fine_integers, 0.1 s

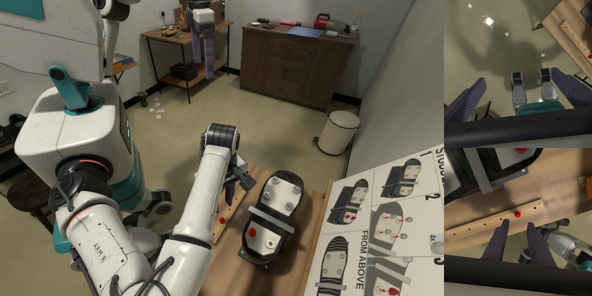R 359 -286 126, 0 0 -100, -98 -19 0, 35. L 433 81 387, 0 0 -100, 0 -100 0, 128. Base. Camera 251 -575 660, 25 67 -70, 93 -36 0
35937,-28580,12610,24179,-20010,-55,3482,43282,8079,38672,31404,36,4,12800,0,0,0

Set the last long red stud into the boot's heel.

35936,-28578,10010,27282,-15504,-46,3482,43277,8065,38665,31406,36,3,12800,-1,0,0
